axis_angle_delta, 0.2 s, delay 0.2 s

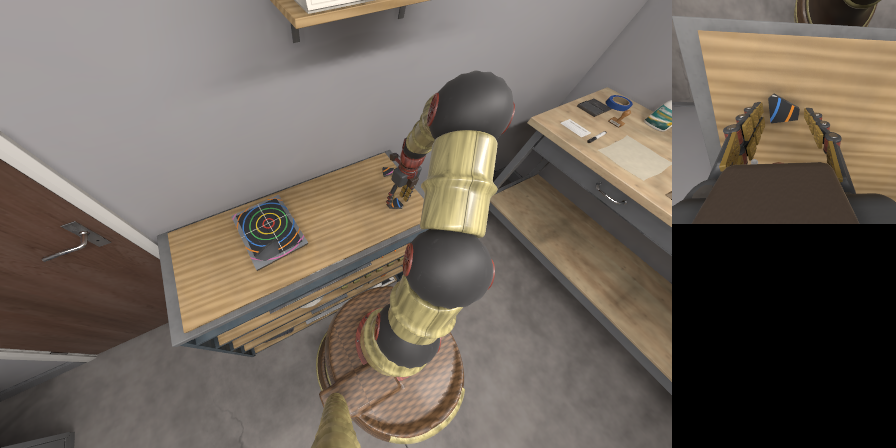R 468 -333 60, 0 1 -100, -9 100 1, 66. Base. Camera 38 158 870, 46 -23 -86, -44 -90 0

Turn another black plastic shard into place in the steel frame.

position: 0.1 0.2 -0.1
base: 0.0 0.0 0.0
